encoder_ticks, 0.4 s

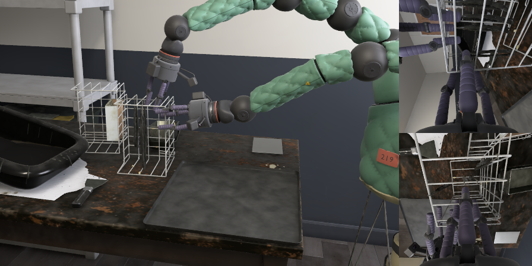R joints 24 47 5 53 -29 51 -2, 687 -537 216, 23 -20 -95, -21 -97 15, 27. L joints -39 92 11 33 -2 -22 -74, 698 -462 194, 71 -68 -18, -46 -26 -85, 42. Torso joints 245. Camera 1267 597 555, -52 -79 -32, -84 55 2
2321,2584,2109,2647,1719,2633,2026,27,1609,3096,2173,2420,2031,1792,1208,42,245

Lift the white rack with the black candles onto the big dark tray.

2320,2585,2109,2646,1719,2634,2025,0,1609,3092,2175,2424,2031,1791,1208,0,245
